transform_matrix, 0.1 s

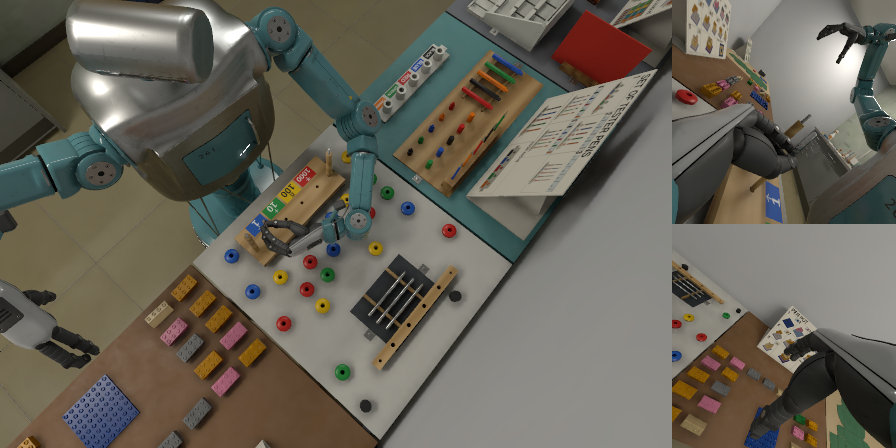R 394 -408 1218, 0 0 -100, 100 0 0, 96, tips 15 -12 123, 21 106 124, 4 106 125. L 385 -53 930, -93 -38 0, -38 93 0, 1, tips 15 -38 124, 22 -53 125, 3 -54 125. Base. Camera 709 -135 1882, -22 21 -95, 68 73 1
right matrix: 0.000 1.000 -0.001 0.394 1.000 0.000 0.000 -0.408 0.000 -0.001 -1.000 1.218; gripper: 0.096; thumb: 0.015 -0.012 0.123; index: 0.021 0.106 0.124; middle: 0.004 0.106 0.125
left matrix: -0.001 -0.378 -0.926 0.385 0.001 0.926 -0.378 -0.053 1.000 -0.001 -0.001 0.930; gripper: 0.001; thumb: 0.015 -0.038 0.124; index: 0.022 -0.053 0.125; middle: 0.003 -0.054 0.125
base: 0.000 0.000 0.000

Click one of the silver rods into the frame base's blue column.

left matrix: -0.002 -0.378 -0.926 0.384 0.002 0.926 -0.378 -0.053 1.000 -0.002 -0.001 0.927; gripper: 0.000; thumb: 0.020 -0.075 0.102; index: 0.019 -0.027 0.111; middle: 0.005 -0.042 0.119
